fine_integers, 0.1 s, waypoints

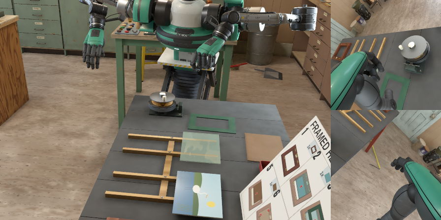R 414 -284 164, 0 0 -100, 97 26 1, 96, tips 15 -31 111, 21 125 111, 4 126 113, -13 126 109, -29 121 88. L 405 150 180, -1 0 -100, -81 59 1, 25, tips 16 -19 107, 16 -75 107, 6 -44 74, -10 -40 66, -21 -39 59. Base. Camera 1649 354 644, -86 -24 -45, -28 96 3
41416,-28388,16440,19087,24932,94,9600,1496,-3142,11109,2066,12483,11150,390,12558,11262,-1274,12624,10886,-2941,12116,8798,40477,14951,17997,14275,-27925,-61,2534,1638,-1894,10661,1629,-7475,10747,642,-4382,7440,-1003,-4040,6593,-2122,-3932,5928,0,0,0

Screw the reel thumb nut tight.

done
